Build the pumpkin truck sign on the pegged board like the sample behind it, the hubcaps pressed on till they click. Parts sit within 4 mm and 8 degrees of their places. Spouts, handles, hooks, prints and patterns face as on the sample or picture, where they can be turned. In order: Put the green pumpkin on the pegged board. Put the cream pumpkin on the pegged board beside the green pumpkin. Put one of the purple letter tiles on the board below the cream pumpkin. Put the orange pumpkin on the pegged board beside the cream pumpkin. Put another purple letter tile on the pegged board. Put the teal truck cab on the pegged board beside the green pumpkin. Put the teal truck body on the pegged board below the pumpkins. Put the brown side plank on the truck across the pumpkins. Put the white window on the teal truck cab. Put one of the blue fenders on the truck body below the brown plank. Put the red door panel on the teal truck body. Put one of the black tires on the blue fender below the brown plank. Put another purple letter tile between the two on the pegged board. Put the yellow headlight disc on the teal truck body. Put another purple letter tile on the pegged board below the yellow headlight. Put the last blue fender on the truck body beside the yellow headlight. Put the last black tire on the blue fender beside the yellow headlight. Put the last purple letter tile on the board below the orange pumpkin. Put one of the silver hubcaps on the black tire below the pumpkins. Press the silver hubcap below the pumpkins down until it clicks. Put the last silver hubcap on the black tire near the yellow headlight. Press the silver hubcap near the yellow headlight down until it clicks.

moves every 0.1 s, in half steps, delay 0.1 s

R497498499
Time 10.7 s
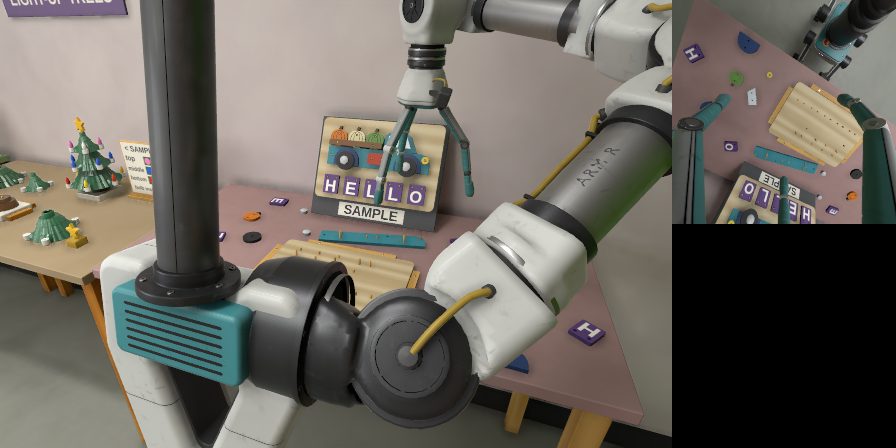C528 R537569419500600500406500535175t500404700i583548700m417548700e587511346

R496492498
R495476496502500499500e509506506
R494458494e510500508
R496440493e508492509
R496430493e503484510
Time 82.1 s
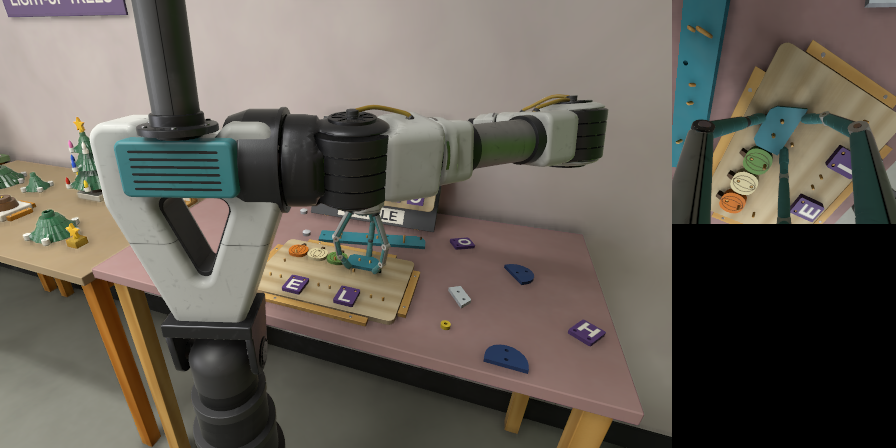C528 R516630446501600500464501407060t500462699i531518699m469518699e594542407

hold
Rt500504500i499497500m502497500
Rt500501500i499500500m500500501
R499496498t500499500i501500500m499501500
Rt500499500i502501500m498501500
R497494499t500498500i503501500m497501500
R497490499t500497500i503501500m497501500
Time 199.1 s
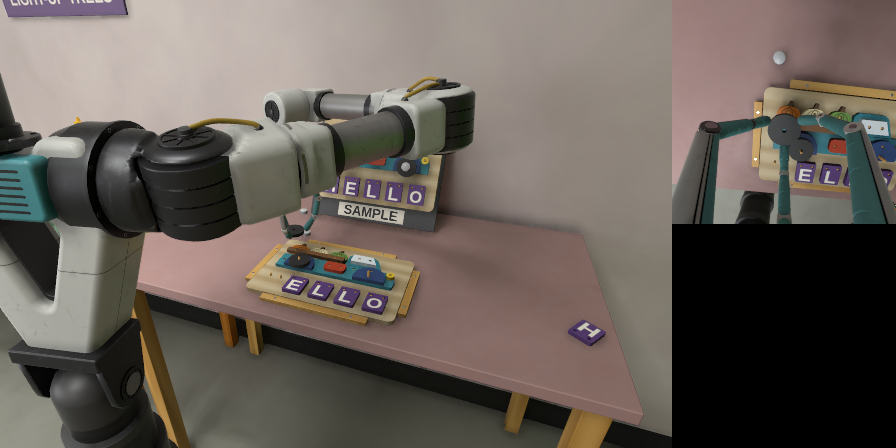C528 R476615462500600501571501429047t500471699i526515699m474516699e542535403

R614498410499502498500
R614498410
R614498410
R612500411i491496498
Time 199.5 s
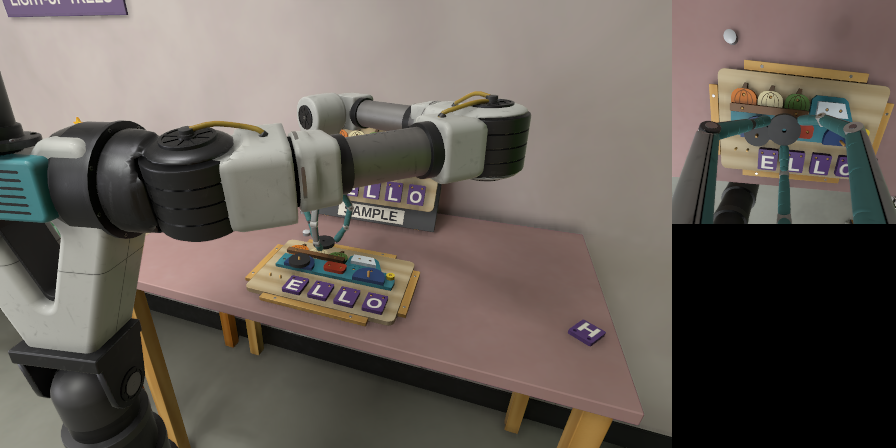C528 R495615448500600501570501429047t500471699i526515699m474516699e552537380

R603506416
R589516427
R564524447
R539528467
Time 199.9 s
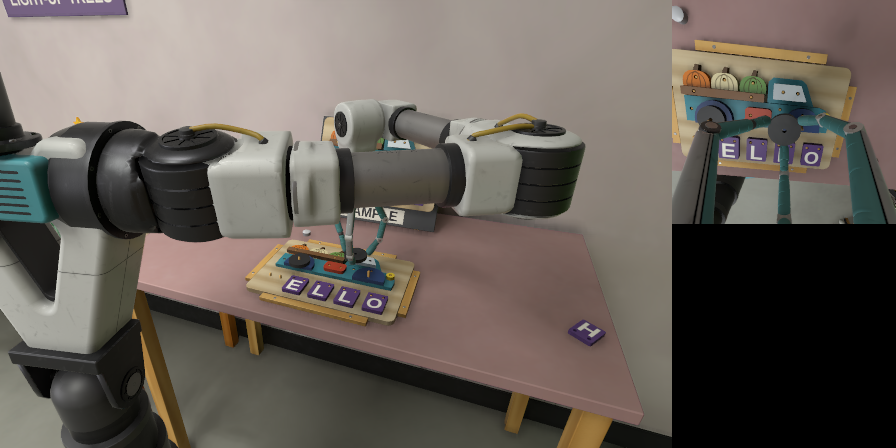C528 R512616435500600501570501429047t500471699i526515699m474516699e556540357

R518524484
R505516492
R500508496
hold
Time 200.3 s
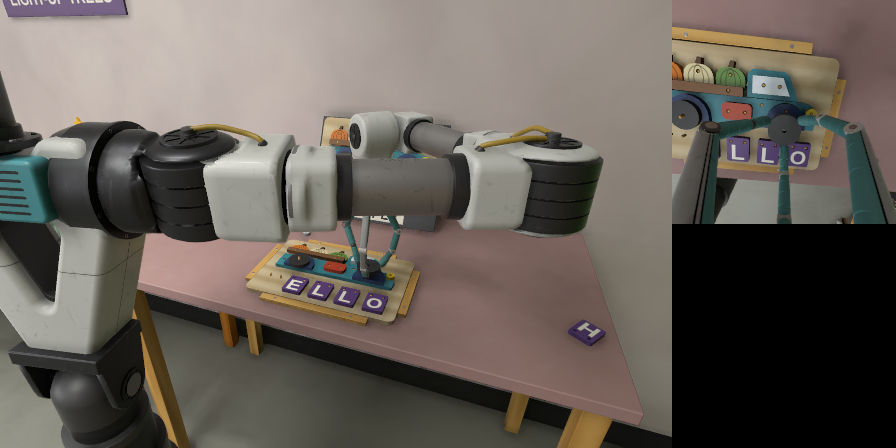C528 R517621431500600500570500429047t500471699i526515699m474516699e556541351

hold
hold
R497498499
R498502501
R498506501
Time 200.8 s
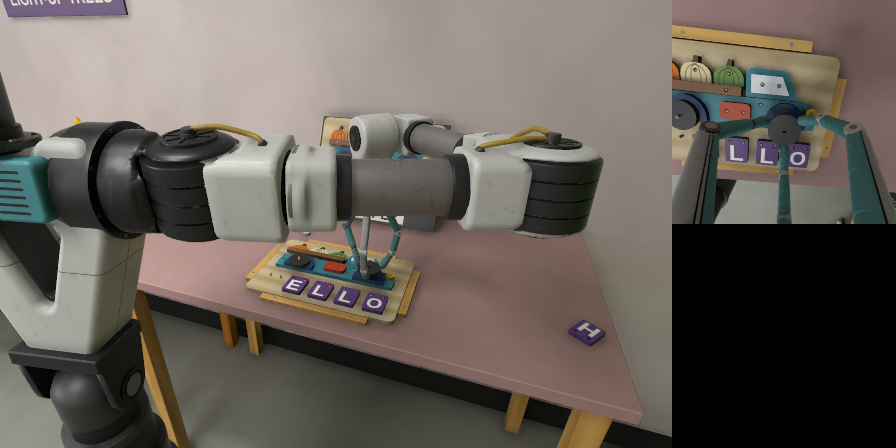C528 R517621431500600500570500429047t500471699i526515699m474516699e556541351

R498510501498500501500
R498512501
R497512499
R497512499
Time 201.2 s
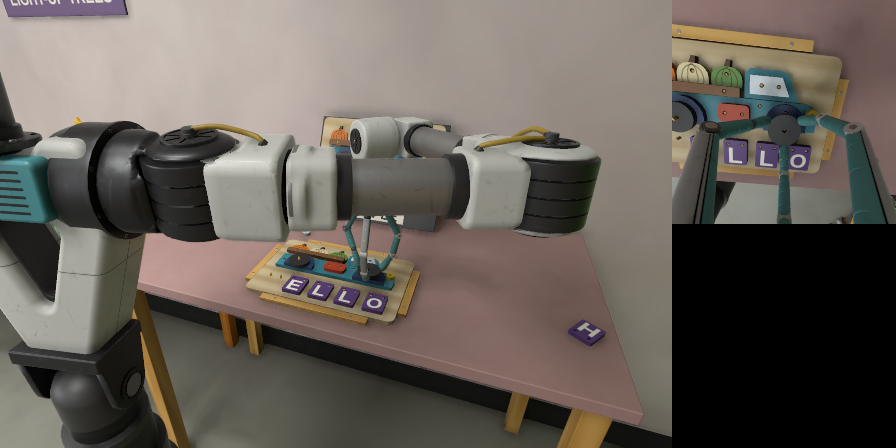C528 R518623431500600500570500429047t500471699i526515699m474516699e556541351

R499510498
R499510498
Ri492495498
hold
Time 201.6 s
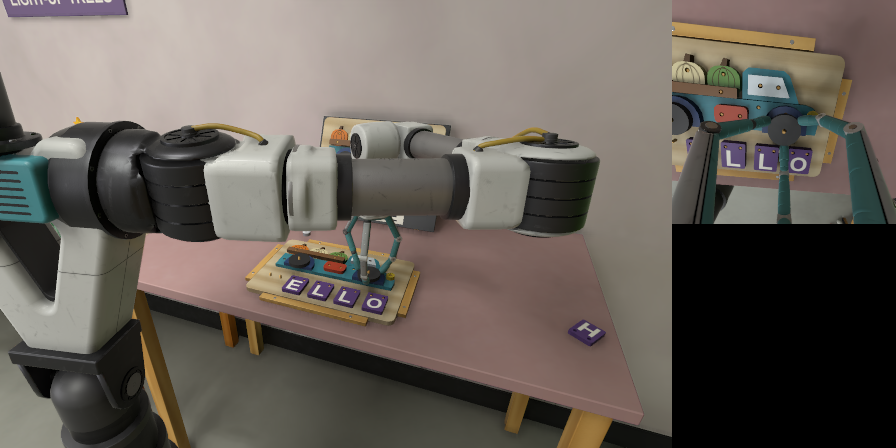C528 R518626431500600500570500429047t500471699i526515699m474516699e556542352

R496500498
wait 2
R497498499t500503499i496497499m504498499
Rt500501500i499500500m500500501
R497496499t500499500i501501500m499500500
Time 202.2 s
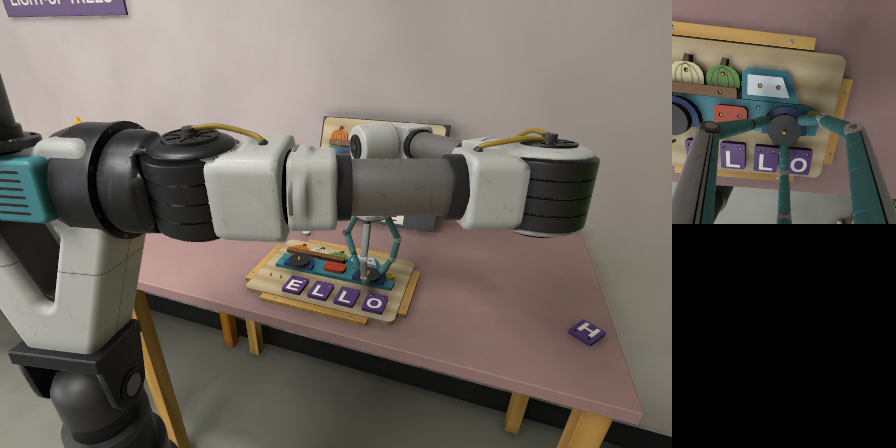C528 R518626431500600500570500429048t500470699i526515699m473516699e556542352

Rt500498500i502501500m499501500
R499494498t500497500i502501500m498501499
R499490498t500497500i502501500
R499474498t500496500i503502500m497501500
R506458494i503501500
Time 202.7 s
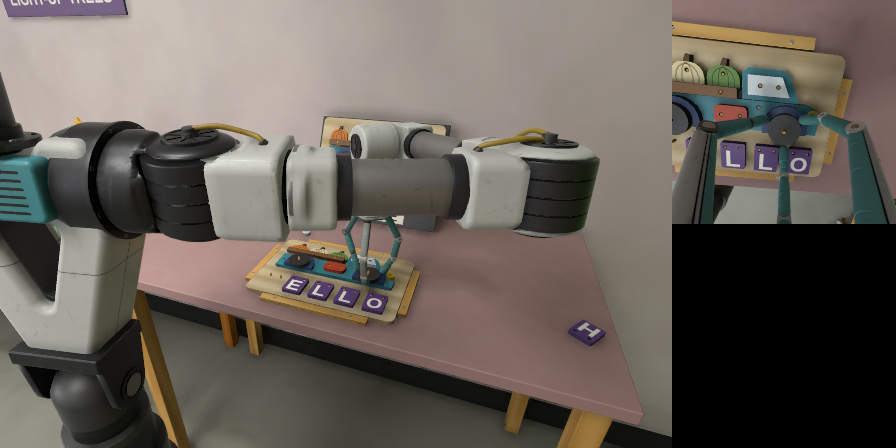C528 R518625431500600500570500429054t500467699i528517699m471517699e556542352

R533444485502498499500t500498500
R565440472500494500500
R597454460500490500500
R621472452500488500500
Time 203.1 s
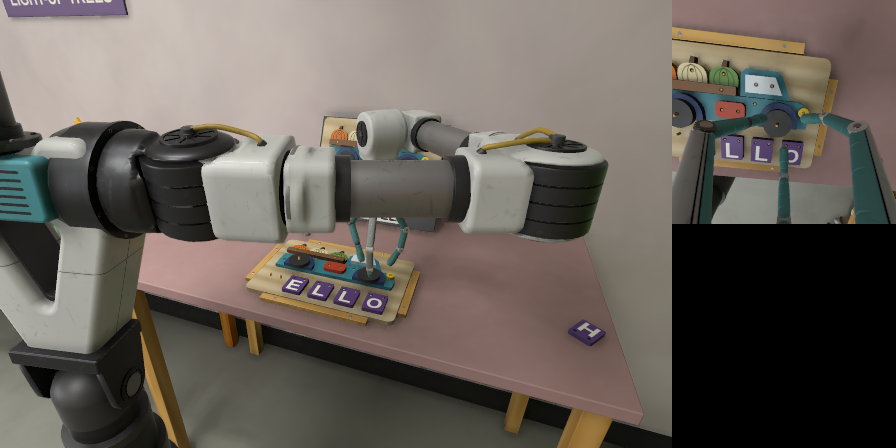C528 R522618429500600500571500429059t500464699i531518699m469518699e556541347

R632486448500488500500
R636494446500488500500
R637496445500488500500
R637498445499488498500
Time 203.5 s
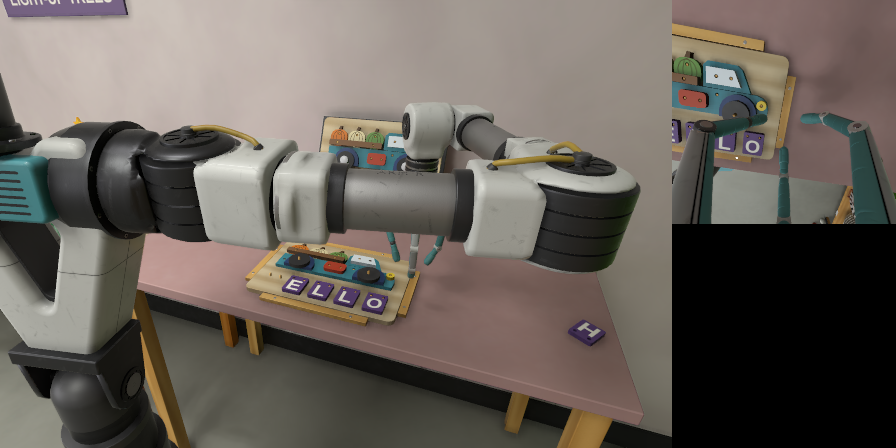C528 R542615422499600500575501434059t500464699i531518699m469518699e554542333

R638498446501488497500
R637498445501488497500
R637496445501488497500
R637496445499488498500
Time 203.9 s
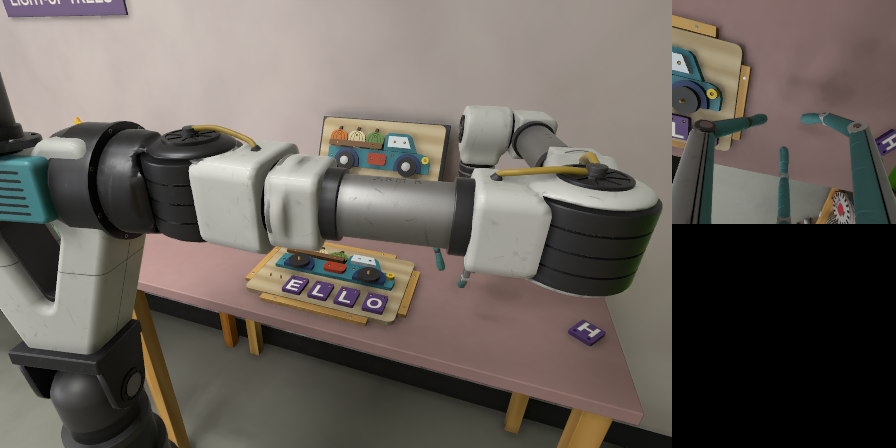C528 R565615414499600500579501439059t500464699i531518699m469518699e551541325

R638496446499488498500e501528497
R637498447499488498500e502532508
R637498447502488499500e507524515
R636498446501488497500e508506525
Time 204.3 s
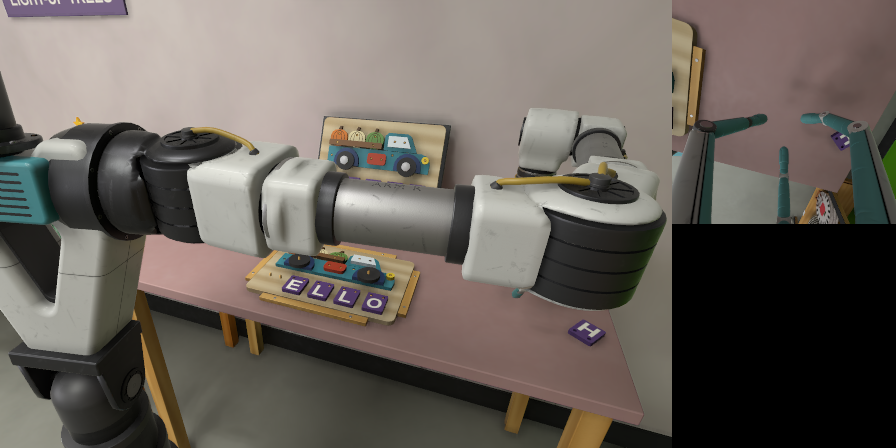C528 R587615405499600500583501445059t500464699i531518699m469518699e551543323

R634500444501488497500e512496535
R631510446499488498500e513494548
R613530455e512494554
R588548463499494498500e511496552
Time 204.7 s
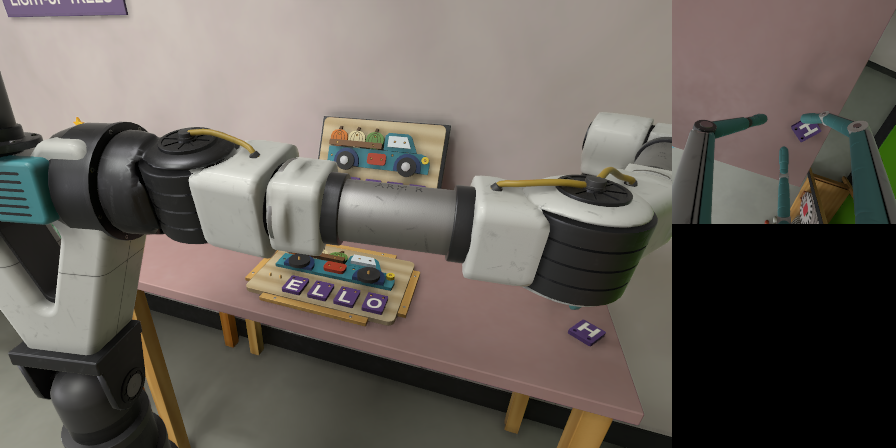C528 R610616397499600500587501450059t500464699i531518699m469518699e552544328

R555554476501496497500e509500541
R527548486
R509534492
R501520497
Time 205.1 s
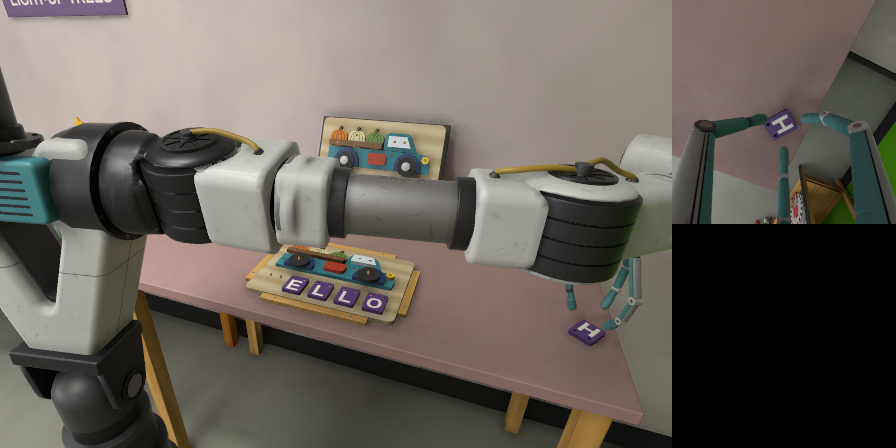C528 R621624393499600500588501453059t500464699i531518699m469518699e554543334

hold
R496502500
hold
hold
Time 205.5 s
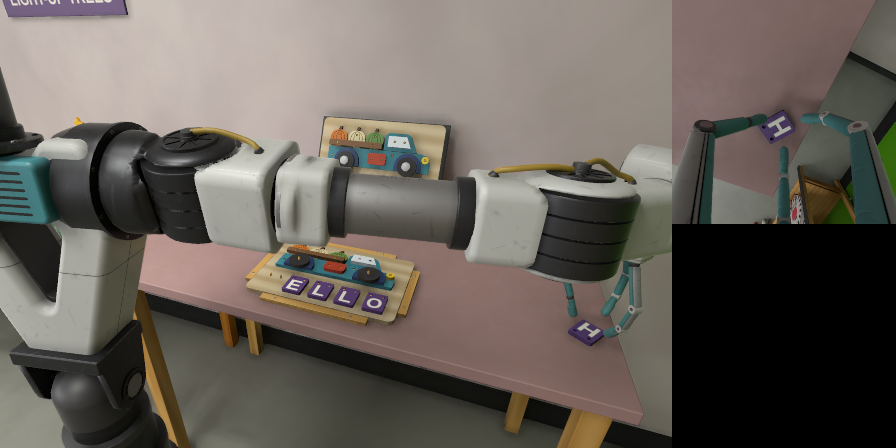C528 R622627392499600500588501453059t500464699i531518699m469518699e554544334

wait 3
R493494497
hold
hold
R495496499
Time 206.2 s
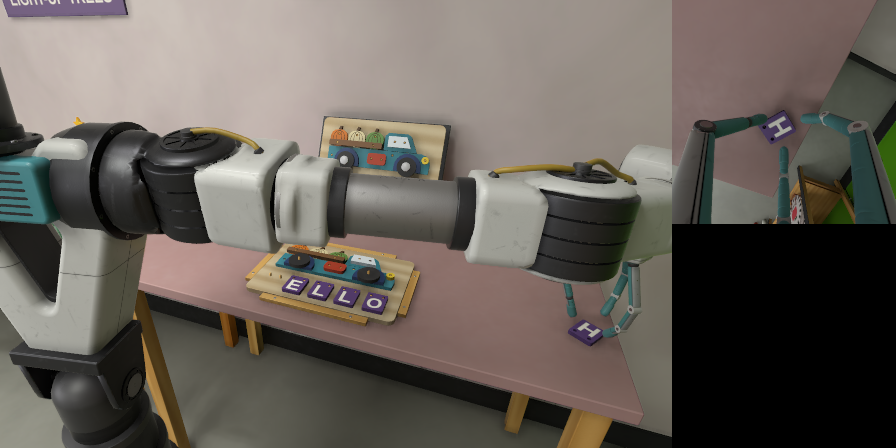C528 R622627392500600500588500453059t500464699i531518699m469518699e554544333

hold
hold
R497508499499500498500
R497518499
R497526499
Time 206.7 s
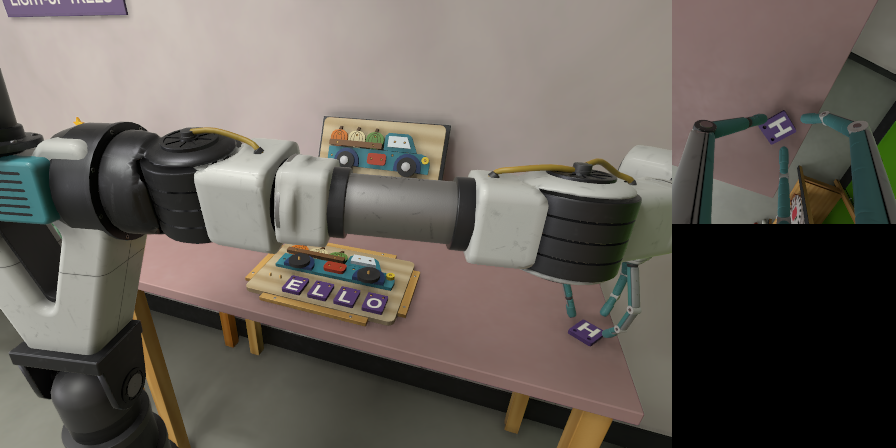C528 R622628393500600500588500453059t500464699i531518699m469518699e554544333

R496528498
R496522498
R496514500
hold
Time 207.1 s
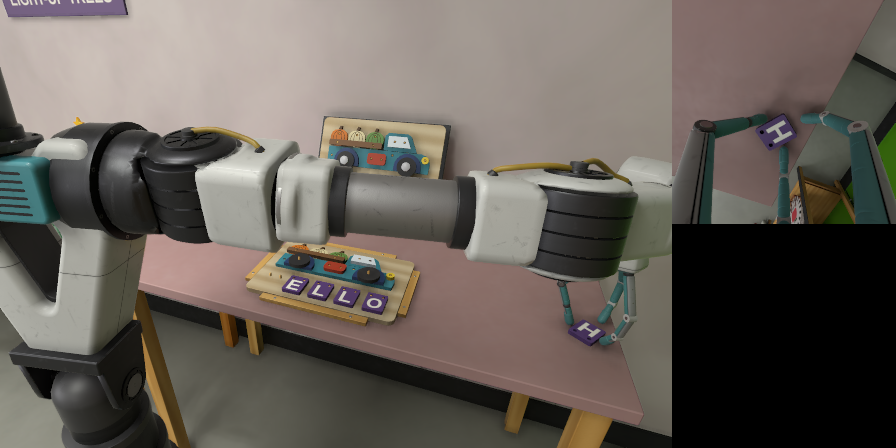C528 R622632393500600500588500453059t500464699i531518699m469518699e554544334

hold
R496498498
hold
Rt500499500
Ri501501501m500501500
Rt500502500i498499500m502499500
Rt500508500i493496500m507496500
Rt500512500i490495500m510494500
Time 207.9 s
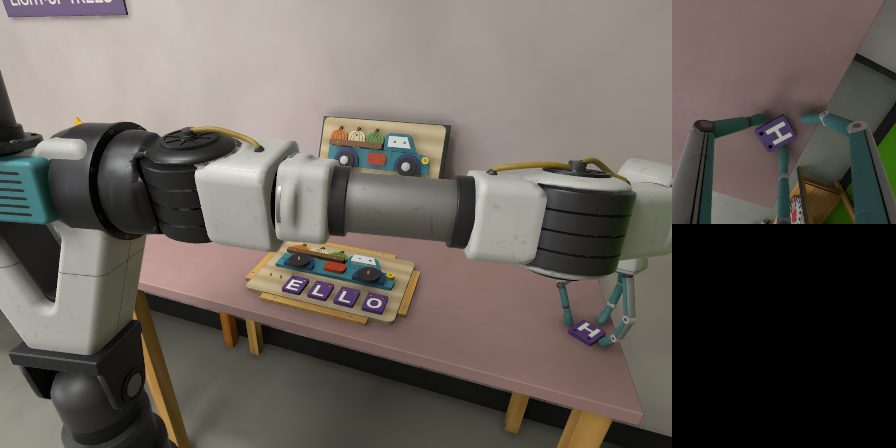C528 R622633393500600500588500453059t500464699i531518699m469518699e554544335

Rt500504499i495497499m505497499
Rt500502499i497498499m505497499
Rt500501499
Rt500505500i497498500m506495499
